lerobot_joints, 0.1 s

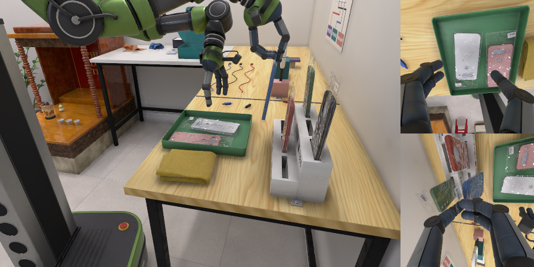R joints -23 31 78 -34 -62 -136, 734 -27 1054, 31 -1 -95, -91 28 -30, 0, tips 0 -13 148, 12 -4 134, -12 -4 134. L joints -10 23 73 40 -101 81, 587 61 919, 6 -2 -100, -41 -91 0, 87, tips 0 53 145, 12 -52 147, -12 -52 147. Torso joints 730. Base. Camera 568 -723 1203, -4 88 -47, 100 2 -4
{"right_j1.pos": -22.6, "right_j2.pos": 30.9, "right_j3.pos": 78.3, "right_j4.pos": -33.9, "right_j5.pos": -61.8, "right_j6.pos": -136.2, "right_grip.pos": 0, "right_thumb_x.pos": 0.0, "right_thumb_y.pos": -13.3, "right_thumb_z.pos": 148.4, "right_index_x.pos": 11.5, "right_index_y.pos": -4.1, "right_index_z.pos": 134.4, "right_middle_x.pos": -11.5, "right_middle_y.pos": -4.1, "right_middle_z.pos": 134.5, "left_j1.pos": -10.0, "left_j2.pos": 23.3, "left_j3.pos": 73.2, "left_j4.pos": 40.1, "left_j5.pos": -101.3, "left_j6.pos": 80.8, "left_grip.pos": 69, "left_thumb_x.pos": 0.0, "left_thumb_y.pos": 52.9, "left_thumb_z.pos": 145.5, "left_index_x.pos": 11.5, "left_index_y.pos": -51.6, "left_index_z.pos": 146.6, "left_middle_x.pos": -11.5, "left_middle_y.pos": -51.6, "left_middle_z.pos": 146.5, "t1.pos": 729.6, "forward.pos": 0.0, "left.pos": 0.0, "turn_left.pos": 0.0}

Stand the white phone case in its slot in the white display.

{"right_j1.pos": -24.0, "right_j2.pos": 32.7, "right_j3.pos": 71.3, "right_j4.pos": -41.8, "right_j5.pos": -54.1, "right_j6.pos": -133.6, "right_grip.pos": 0, "right_thumb_x.pos": 0.0, "right_thumb_y.pos": 9.8, "right_thumb_z.pos": 138.0, "right_index_x.pos": 11.5, "right_index_y.pos": -17.3, "right_index_z.pos": 124.9, "right_middle_x.pos": -11.5, "right_middle_y.pos": -17.3, "right_middle_z.pos": 125.0, "left_j1.pos": -9.8, "left_j2.pos": 25.7, "left_j3.pos": 67.2, "left_j4.pos": 40.0, "left_j5.pos": -100.2, "left_j6.pos": 81.3, "left_grip.pos": 70, "left_thumb_x.pos": 0.0, "left_thumb_y.pos": 53.1, "left_thumb_z.pos": 145.5, "left_index_x.pos": 11.5, "left_index_y.pos": -51.9, "left_index_z.pos": 146.6, "left_middle_x.pos": -11.5, "left_middle_y.pos": -51.9, "left_middle_z.pos": 146.5, "t1.pos": 729.6, "forward.pos": 0.2, "left.pos": 0.0, "turn_left.pos": 0.0}
